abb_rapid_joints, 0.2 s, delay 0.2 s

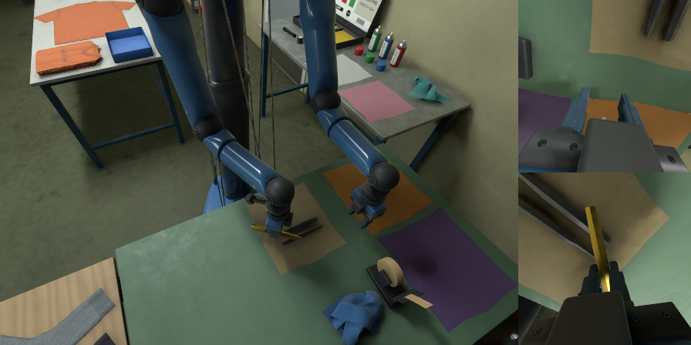R joints -17 13 83 0 -96 -33, 501 -86 212, 0 0 -100, 77 -64 0, 17. L joints -4 24 71 0 -95 -85, 579 181 229, 0 1 -100, -100 -1 0, 46. Torso joints 800. Base. Camera 834 -309 1007, -56 27 -78, 42 91 2
T_ROB_R: MoveAbsJ [-17.2,13.5,82.9,0.0,-96.3,-32.8], vmax, fine, tool0;
T_ROB_R: g_MoveTo 17.4;
T_ROB_L: MoveAbsJ [-4.1,23.9,70.8,-0.3,-94.7,-85.3], vmax, fine, tool0;
T_ROB_L: g_MoveTo 46.0;
Set_torso [799.7];
Set_base [0.0,0.0,0.0];

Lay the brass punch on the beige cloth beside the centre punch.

T_ROB_R: MoveAbsJ [-19.8,18.8,75.4,0.4,-94.1,-44.4], vmax, fine, tool0;
T_ROB_R: g_MoveTo 0.4;
T_ROB_L: MoveAbsJ [-4.1,23.8,70.8,-0.3,-94.7,-85.3], vmax, fine, tool0;
Set_base [0.0,-0.1,0.0];
